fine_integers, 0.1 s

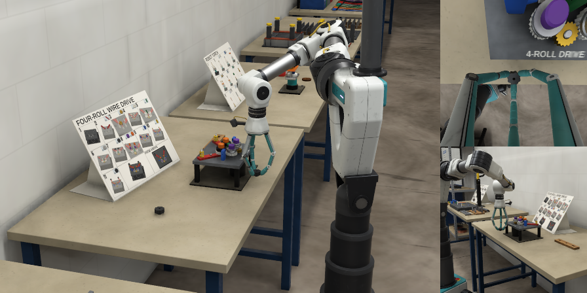R 216 -427 60, 0 0 -100, -79 -61 0, 24, tips 0 -17 199, 16 9 199, -17 10 199. Base. Camera 546 1626 927, -9 -93 -35, -99 10 -1
21612,-42657,5961,-28199,13836,-57,2368,0,-1685,19884,1565,902,19934,-1700,1018,19935,0,0,0

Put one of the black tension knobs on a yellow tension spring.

21913,-43206,11847,-29288,11322,-44,871,0,-420,19517,-281,-93,19265,87,8,19327,-1,8,2
